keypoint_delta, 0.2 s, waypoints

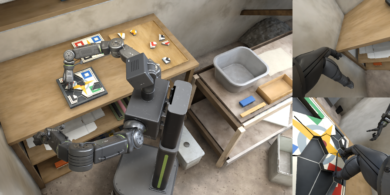R -404 1462 1152, -26 96 -5, 21 1 -98, 40, tips 13 12 104, 20 66 105, 5 64 106, -8 36 47, -18 35 43. L -446 1381 710, 0 100 1, 91 0 -42, 79, tips 13 7 104, 20 -85 106, 5 -85 105, -8 -34 55, -18 -33 50. Base. Camera 1492, 5 80 59, 100 -6 0

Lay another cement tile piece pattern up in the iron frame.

R500502499504499486497499516t501512498i500494499m500494499r500499500l500500500 L500500500496500501504500498t500501500i500501500m500500500r500500500l499500499 B500500500
